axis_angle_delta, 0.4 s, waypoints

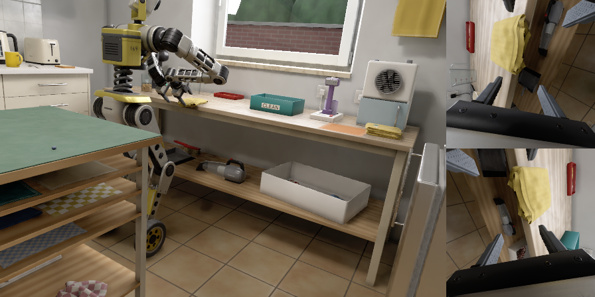R 368 -75 832, 74 1 -67, 67 1 74, 74. L 366 49 832, 74 1 -67, -67 -1 -74, 74. Base. Camera -1219 -1329 1121, 82 50 -28, 54 -84 8

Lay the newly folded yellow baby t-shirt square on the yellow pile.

right position: 1.9 0.2 -3.3; rotation: 0.02 -1.00 0.02 25.1; gripper: 8.4
left position: 1.9 -0.3 -3.4; rotation: 0.01 -1.00 -0.01 24.7; gripper: 8.4
base: 0.0 0.0 0.0
